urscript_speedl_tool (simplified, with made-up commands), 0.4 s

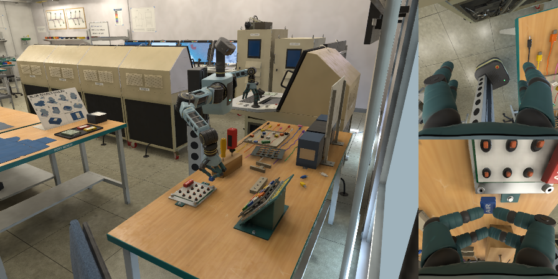R 15 646 1235, 11 98 18, -85 0 52, 11, tips 19 -14 110, 19 14 108, -19 6 109, -19 -6 108. L 336 507 2331, 0 100 0, 71 0 -71, 112, tips 19 66 131, 19 -66 131, -19 -66 131, -19 66 131. Base. Camera 703, 0 35 94, 100 1 0

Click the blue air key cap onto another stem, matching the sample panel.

right: speedl(in_tool([0.006, 0.001, 0.001, 0.00, -0.01, 0.00]), a=5)
right: rq_move(255)
right: set_thumb([0.000, 0.000, 0.000])
right: set_index([0.000, 0.000, 0.000])
right: set_middle([0.000, 0.000, 0.000])
right: set_ring([0.000, 0.000, 0.000])
left: speedl(in_tool([-0.005, -0.001, -0.003, 0.00, 0.01, 0.00]), a=5)
left: rq_move(0)
left: set_thumb([0.000, 0.000, 0.000])
left: set_index([0.000, 0.000, 0.000])
left: set_middle([0.000, 0.000, 0.000])
left: set_ring([0.000, 0.000, 0.000])
set_base([-0.022, -0.081, -0.002])
